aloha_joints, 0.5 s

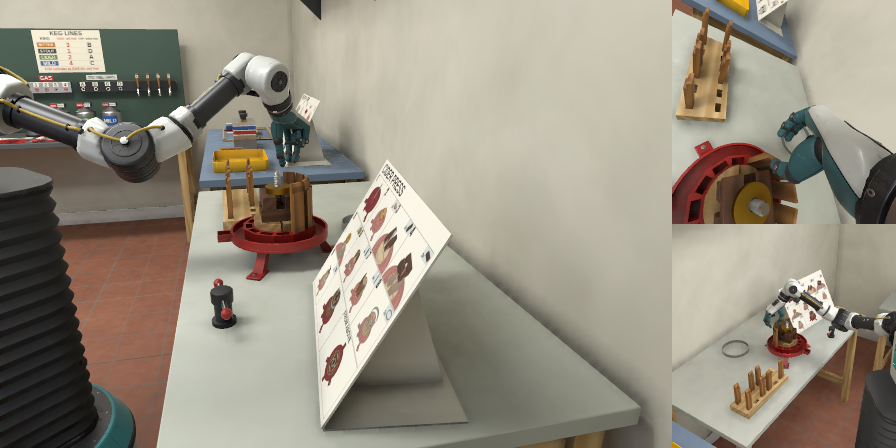R joints 47 54 77 64 -91 -26, 528 -549 219, 0 -1 -100, 95 32 0, 37, tips 15 21 124, 24 72 125, 6 73 125, -10 40 59, -21 39 54. Torso joints 291. Base. Camera -319 -1346 454, 75 57 -33, 61 -80 0
[0.829, 0.946, 1.342, 1.112, -1.595, -0.452, 0.38, 0.015, 0.021, 0.124, 0.024, 0.072, 0.125, 0.006, 0.073, 0.125, -0.010, 0.040, 0.059, -0.021, 0.039, 0.054, 0.291, 0.000, 0.000, 0.000]

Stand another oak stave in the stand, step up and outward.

[0.798, 0.676, 1.619, 0.708, -1.681, -0.026, 0.40, 0.015, 0.020, 0.124, 0.024, 0.073, 0.125, 0.006, 0.074, 0.125, -0.010, 0.040, 0.064, -0.021, 0.039, 0.057, 0.291, 0.000, 0.000, 0.000]
